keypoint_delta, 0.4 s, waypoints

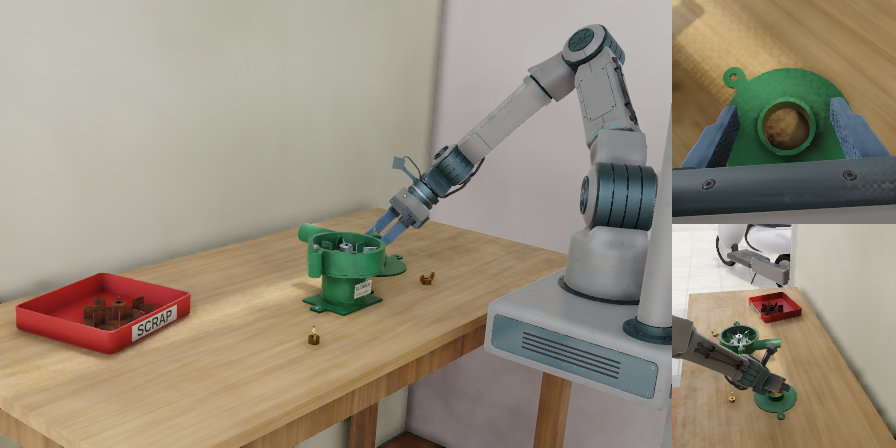R 116 514 1797, -68 73 -12, -17 0 99, 76. Base. Camera 574, 2 26 97, 100 -6 0

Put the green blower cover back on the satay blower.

R499538501 B500500500
